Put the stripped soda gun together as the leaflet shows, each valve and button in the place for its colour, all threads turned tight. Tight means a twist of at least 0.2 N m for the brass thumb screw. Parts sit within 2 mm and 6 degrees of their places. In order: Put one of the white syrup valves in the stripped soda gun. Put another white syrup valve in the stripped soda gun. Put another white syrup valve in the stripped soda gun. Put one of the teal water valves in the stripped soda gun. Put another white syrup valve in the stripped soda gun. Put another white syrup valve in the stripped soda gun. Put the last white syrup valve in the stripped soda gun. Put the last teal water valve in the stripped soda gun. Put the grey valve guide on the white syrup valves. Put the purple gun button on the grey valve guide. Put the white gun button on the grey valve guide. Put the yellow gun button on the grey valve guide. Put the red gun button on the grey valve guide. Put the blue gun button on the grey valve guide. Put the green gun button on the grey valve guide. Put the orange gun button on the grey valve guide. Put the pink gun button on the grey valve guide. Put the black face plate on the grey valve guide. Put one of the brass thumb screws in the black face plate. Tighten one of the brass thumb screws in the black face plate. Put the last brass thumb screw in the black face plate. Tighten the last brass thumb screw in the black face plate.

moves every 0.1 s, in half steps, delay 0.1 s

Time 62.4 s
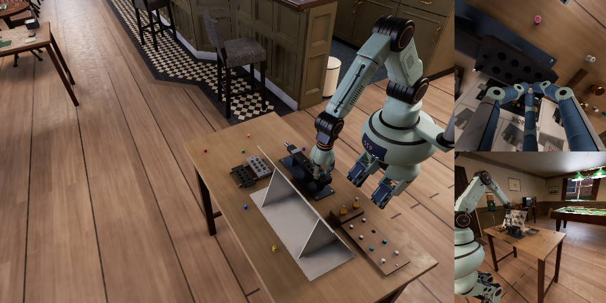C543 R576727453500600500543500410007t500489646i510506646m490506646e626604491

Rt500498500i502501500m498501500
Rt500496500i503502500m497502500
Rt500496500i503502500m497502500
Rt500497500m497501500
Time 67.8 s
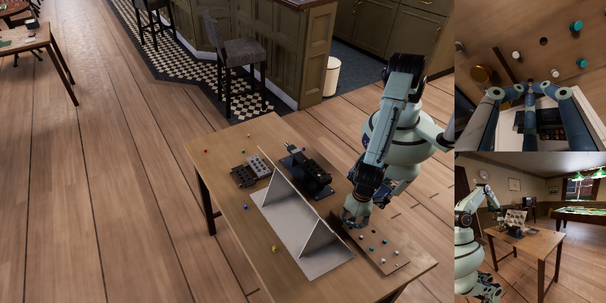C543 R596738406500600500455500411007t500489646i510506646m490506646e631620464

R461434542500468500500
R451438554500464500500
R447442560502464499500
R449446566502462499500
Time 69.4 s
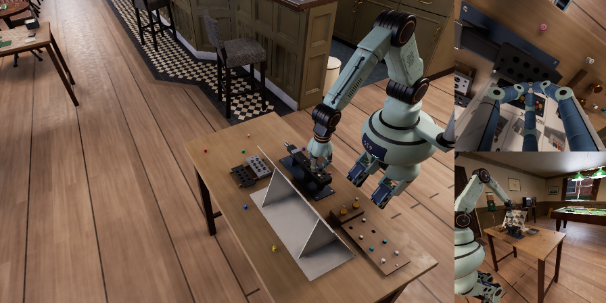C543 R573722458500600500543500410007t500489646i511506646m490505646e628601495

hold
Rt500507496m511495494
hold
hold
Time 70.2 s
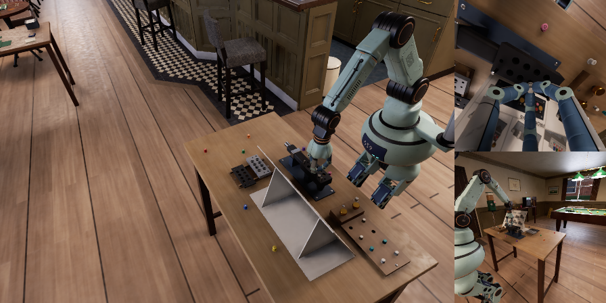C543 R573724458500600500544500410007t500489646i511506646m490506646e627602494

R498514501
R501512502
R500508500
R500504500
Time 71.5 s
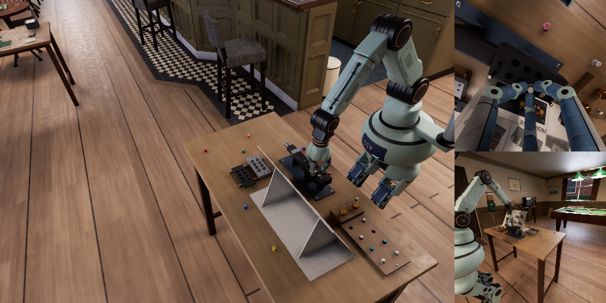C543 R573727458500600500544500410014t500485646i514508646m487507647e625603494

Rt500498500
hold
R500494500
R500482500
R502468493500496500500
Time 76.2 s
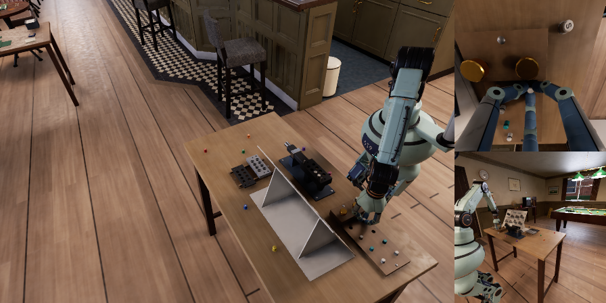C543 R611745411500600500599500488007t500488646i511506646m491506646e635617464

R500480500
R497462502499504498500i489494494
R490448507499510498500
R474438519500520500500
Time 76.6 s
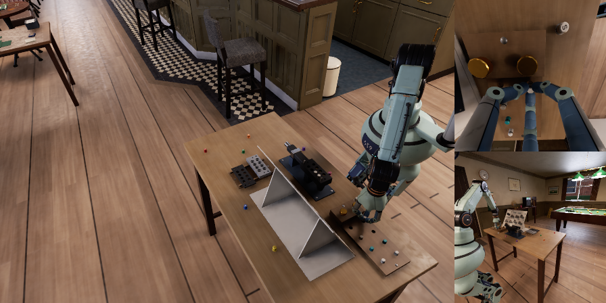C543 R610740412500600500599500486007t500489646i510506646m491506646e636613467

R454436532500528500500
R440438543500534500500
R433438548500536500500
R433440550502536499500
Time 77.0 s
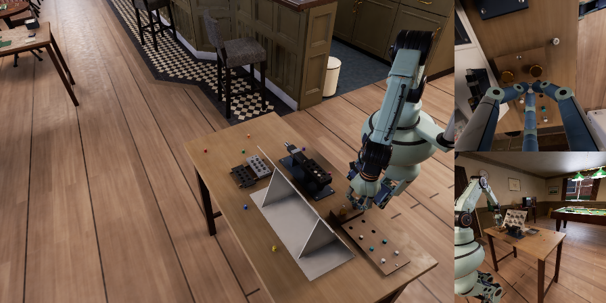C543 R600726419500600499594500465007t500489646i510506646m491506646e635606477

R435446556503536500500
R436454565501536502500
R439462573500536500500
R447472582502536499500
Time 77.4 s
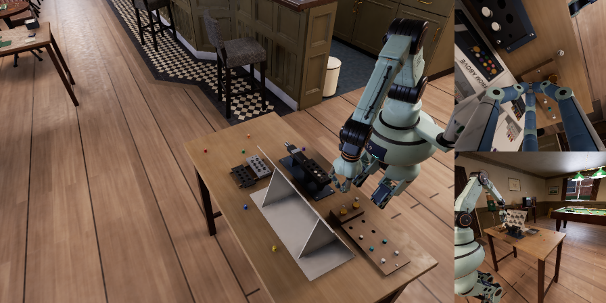C543 R586715432500600499581500441007t500489646i510506646m491506646e633601487

R453484588503536500500
R457492590501536502500
R463500588500534500500
R469512578500530500500
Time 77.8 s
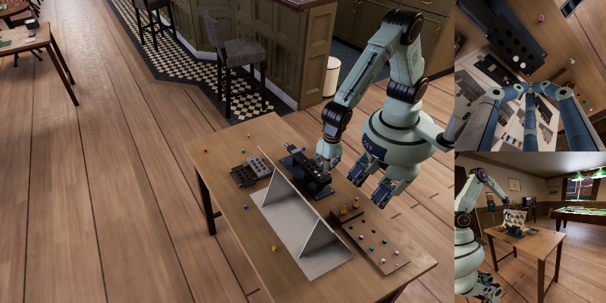C543 R576712450500600499562499422007t500489646i510506646m491506646e632598496

R476528561503526500500
R484540539503522500500
R493542520500516500500
R496534508500510500500
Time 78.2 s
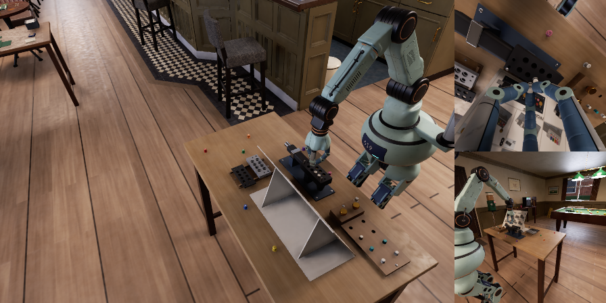C543 R571718462501600500547500412007t500489646i510506646m491506646e628600498

R500524503501506502500
R500512500
hold
R500502500
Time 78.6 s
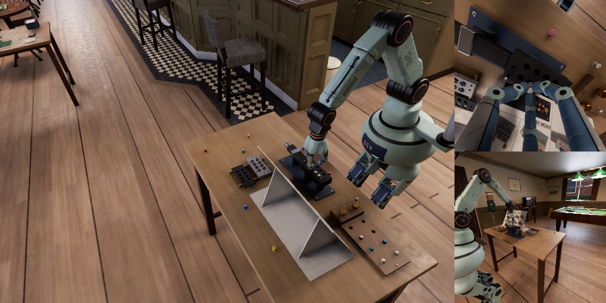C543 R571723463500600500543500410007t500489646i510506646m491506646e627601497

hold
hold
hold
R500504500
R500510500
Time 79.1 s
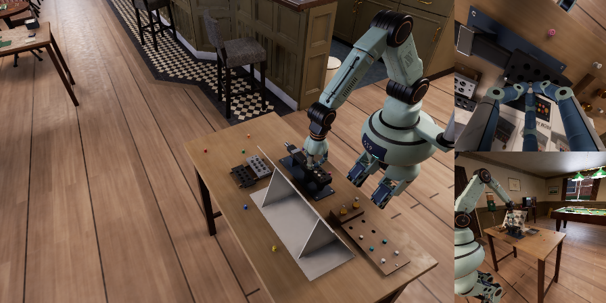C543 R571723463500600500543500410007t500489646i510506646m491506646e626602497

R500514500
R500514500
R500512500
R500510500
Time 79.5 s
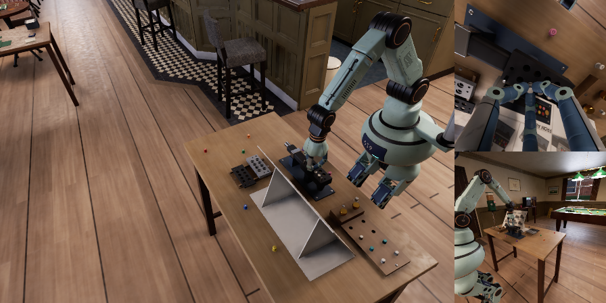C543 R571726463500600500543500410007t500489646i510506646m491506646e625603496

hold
R500502500
hold
hold
Rt500504498i494497497m506497497
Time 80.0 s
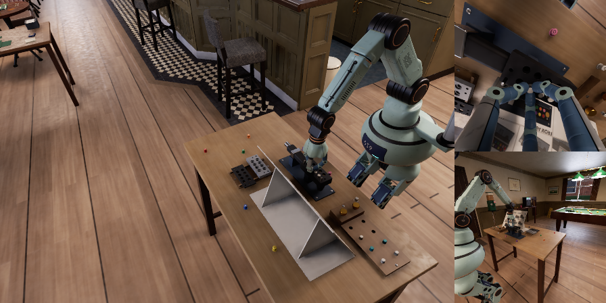C543 R571727463500600500543500410007t500488646i510506646m491506646e625603496

Rt500501500i499500500m501500500
Rt500498500i502501500m498501500
Rt500496500i503502500m496502500
Ri503502500
Ri502501500m497502500
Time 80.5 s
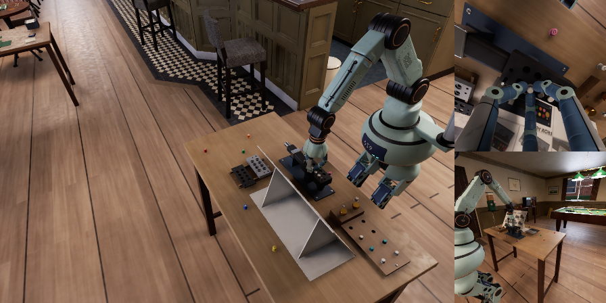C543 R571727463500600500543500410013t500485647i513507646m488507647e625603496

Rt500499500
hold
R500492500
R500480500
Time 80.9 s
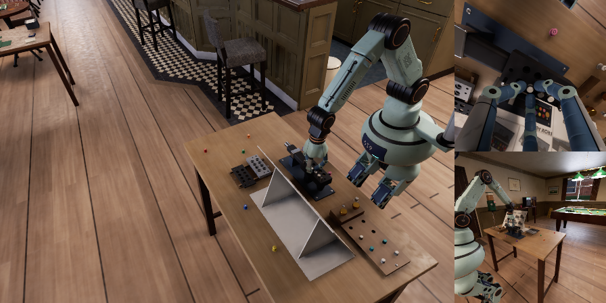C543 R571726463500600500543500410017t500484647i514508646m486509647e625603496

R502462499500502500500t500499500
R505446494500504500500i501501500m499500500
R513448470500506500500
R527470440500510500500
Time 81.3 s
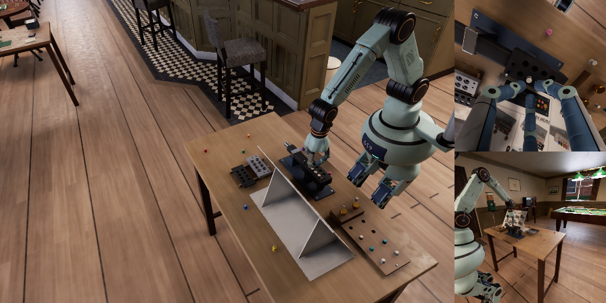C543 R572717460500600500541500409018t500483647i515508646m485509647e630599497

R537494415499514498500
R542516406499514498500
R544526405500514500500
R542528406500514500500
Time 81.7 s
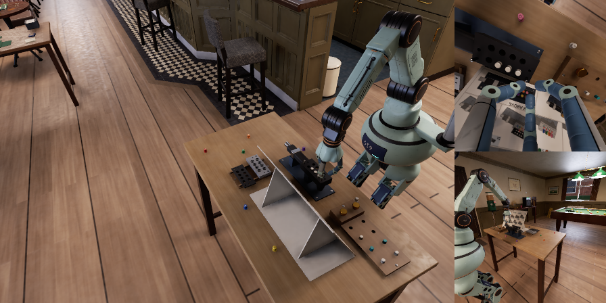C543 R581718441500600500531501405019t500483647i515509646m485509647e631602489

R542528406499514498500
R542528406499514498500
R542528406497514500500
R544528405497514500500
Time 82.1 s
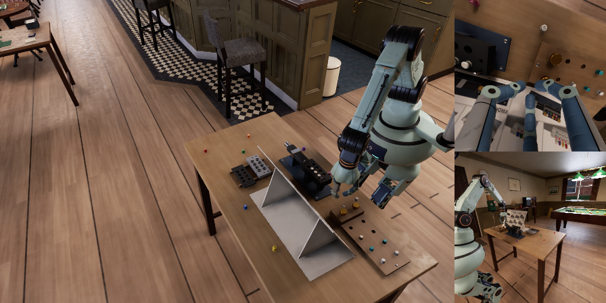C543 R591724420500600501521501402019t500483647i515509646m485509647e632609476

R542528406497512500500
R542528406498512501500
R542526409498514501500
R540524413497514500500
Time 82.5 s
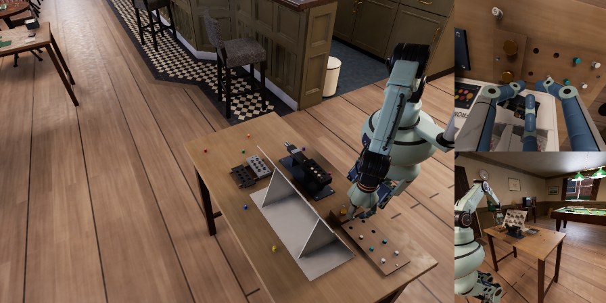C543 R600730400500600501511501401019t500483647i515509646m485509647e634618464

R535522424499512498500
R530520433499510498500
R524520445498508501500
R517520460
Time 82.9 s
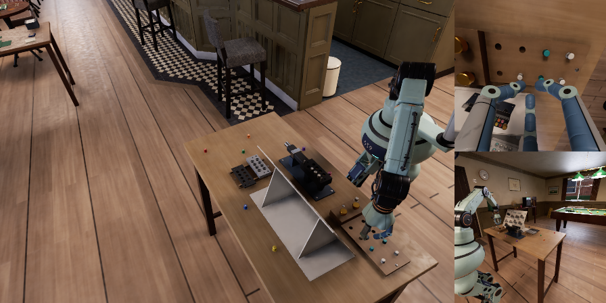C543 R607735385500600501503501400019t500483647i515509646m485509647e636628454

R510520477498502501500
R506518491499502498500
R500510497
R500506500
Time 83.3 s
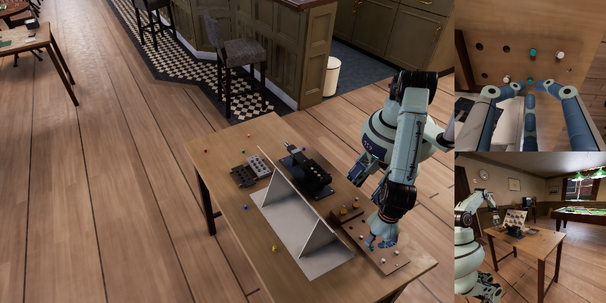C543 R608739382501600500501500400019t500483647i515509646m485509647e637631452

hold
hold
hold
R500510500
R500520500
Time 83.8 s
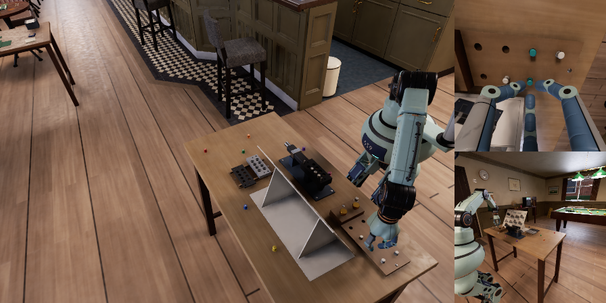C543 R608739382501600500501500400019t500483647i515509646m485509647e637632452

R497526500
R497526500500500503500
R500520500
R503512500
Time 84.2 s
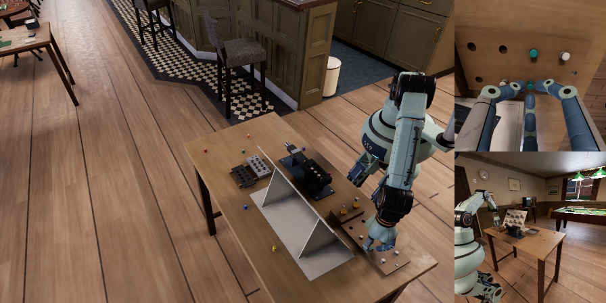C543 R608744382500600500501500400019t500483647i515509646m485509647e636635450

R500506500
hold
hold
hold
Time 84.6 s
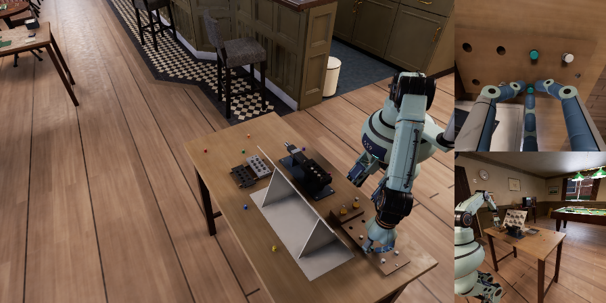C543 R608746382499600500501500400019t500483647i515509646m485509647e636635450

Rt500505500i496498500m505497500
hold
Rt500505500i496498500m505497500
Rt500505500i496497500m505497500
Rt500501500i499499500m501499500
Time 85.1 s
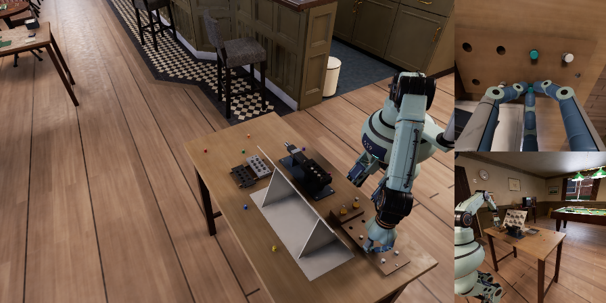C543 R608745382499600500501500400009t500488647i512507647m489506648e636635450

Rt500503498i495497497m505497497
Rt500507496i491495495m509495494
Rt500509495i489494493m512493492
R500492500
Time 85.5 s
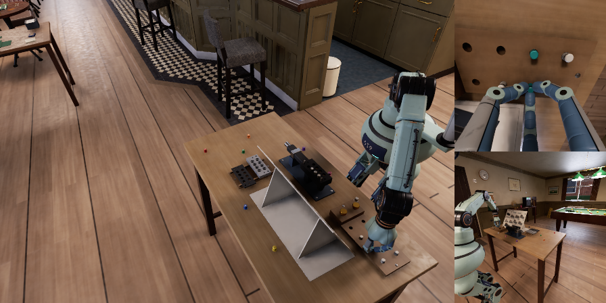C543 R608746382499600500501500400007t500489646i511506646m490505646e636635450

R500480500m510494494
R499464506
R495450514
R485448536500498500500
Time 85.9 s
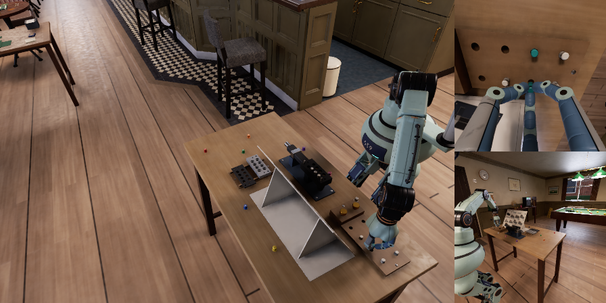C543 R607738383499600500501500400007t500489646i511506646m490505646e637630453

R471460564
R461468584502496499500
R458470591502496499500
R458470594502496499500
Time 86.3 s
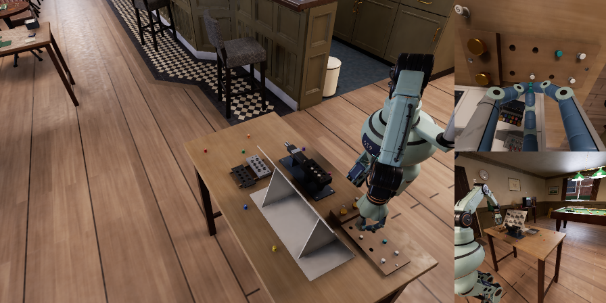C543 R600730400500600499504500400007t500489646i511506646m490505646e634618464

R459470593502496499500
R458470591502496499500
R457470592501496502500
R457470592501496502500
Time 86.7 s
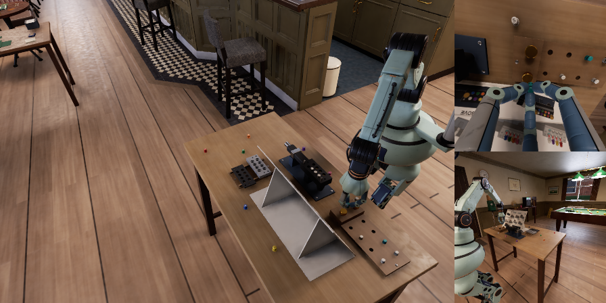C543 R591724420500600499507499400007t500489646i511506646m490505646e632608477

R459470593
R458470594502496499500
R458470591
R458470591503496500500
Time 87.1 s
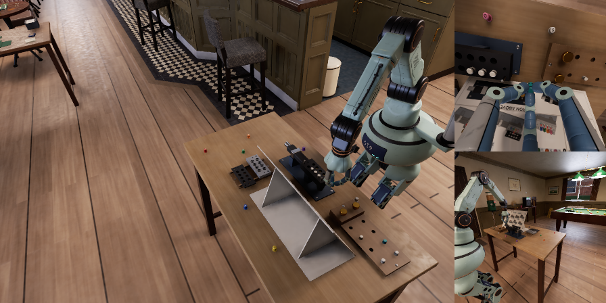C543 R581717440500600499510499400007t500489646i511506646m490505646e632601489

R459472593503496500500
R460476590503496500500
R459484586
R467504572500498500500
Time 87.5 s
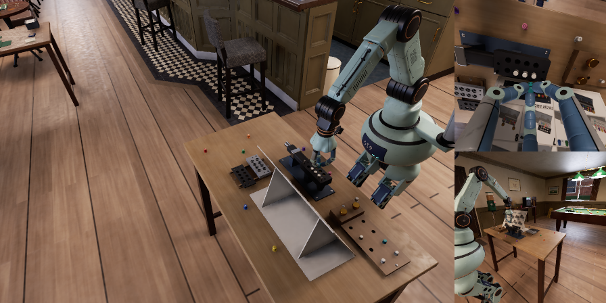C543 R573712460500600500512500401007t500489646i511506646m490505646e632598498

R477528552500496500500
R484542532
R491544514
R498536504
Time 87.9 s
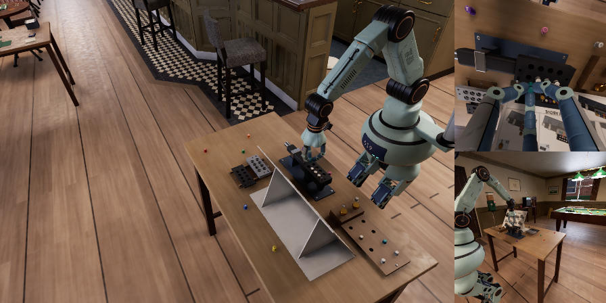C543 R569719468500600499514499401007t500489646i511506646m490505646e627600500

R500524500
R500514500
hold
hold
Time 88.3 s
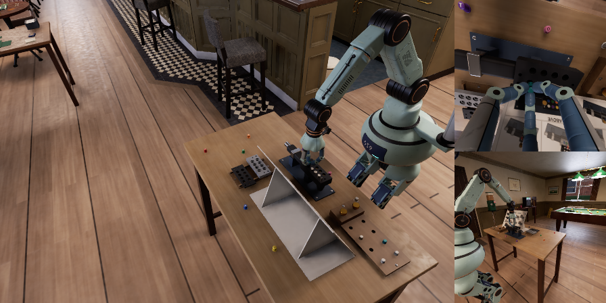C543 R569723468500600500514500401007t500489646i511506646m490505646e626601499

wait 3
R501506502i491493494m511495494
R500510503
R500512503
R498512501
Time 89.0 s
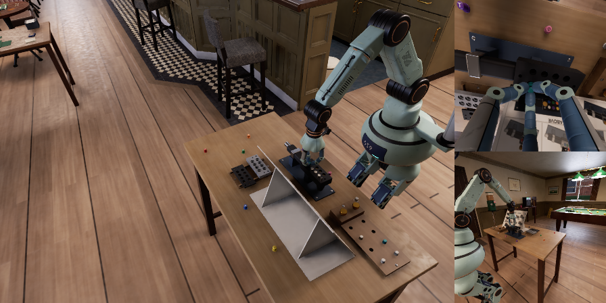C543 R569724468500600500514500401007t500489646i511506646m491506646e625602499

R500512500
R500510500
R500506500
Ri490495495m510494495
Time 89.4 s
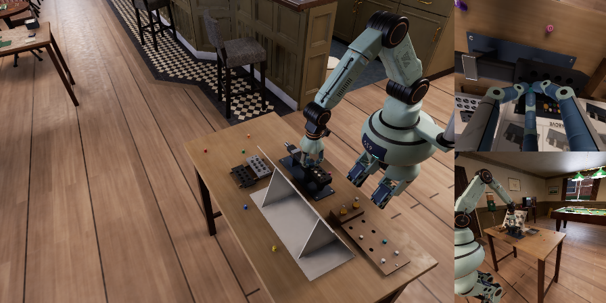C543 R569726468500600500514500401007t500489646i511506646m491506646e624603498

hold
hold
Rt500504498i495497497m505497497
Rt500499500i500499500m500500499
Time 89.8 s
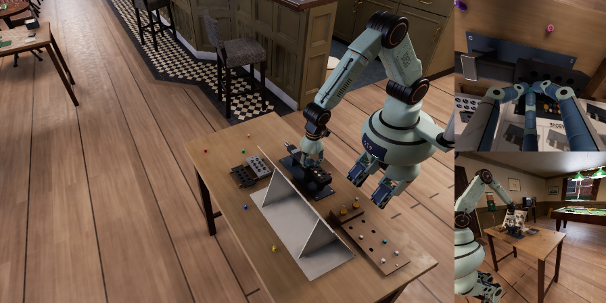C543 R569727468500600500514500401007t500489646i511506646m491506647e624603498

Rt500498500i502501500m498501500
Rt500496500i503502500m497502500
Ri503502500m497502500
Rt500497500i502501500m497502500
